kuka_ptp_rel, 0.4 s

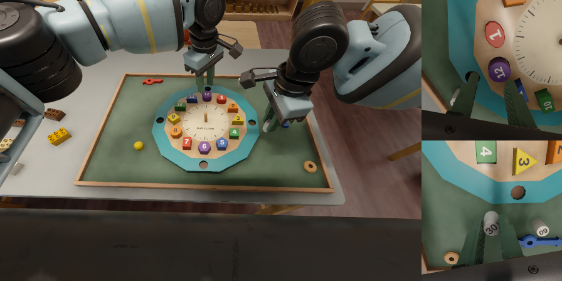R joints 115 37 -76 115 87 -101 -25, 464 -145 85, 1 0 -100, 98 20 1, 20. L joints 127 6 -95 61 95 -88 -73, 618 28 69, -1 0 -100, -80 60 1, 35. Torso joints 298. Base. Head 1 60. Camera 213 2 422, 50 1 -87, 2 -100 0

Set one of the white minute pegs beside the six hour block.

R: PTP_REL {A1 0.97, A2 -6.62, A3 -1.22, A4 2.33, A5 0.45, A6 -0.04, A7 45.16}
R: GRIP(14.0)
L: PTP_REL {A1 -1.12, A2 -6.67, A3 0.53, A4 -19.73, A5 -0.27, A6 -1.45, A7 -47.44}
